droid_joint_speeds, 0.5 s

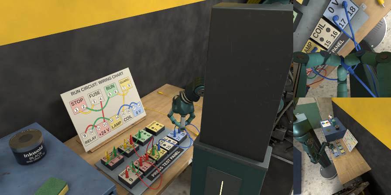R joints -121 -19 133 -23 -76 -150, -6 237 148, 1 6 -100, -3 -100 -6, 10, tips 0 -12 135, 12 7 135, -12 7 135. Torso joints 820. Base. Camera -763 -89 757, 73 48 -48, 53 -85 -4

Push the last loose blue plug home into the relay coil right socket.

[-0.03, 0.00, -0.02, 0.00, 0.00, 0.02, 1.00, 0.000, 0.000, 0.000, 0.000, 0.000, 0.000, 0.000, 0.000, 0.000, 0.000, 0.000, 0.000, 0.000]
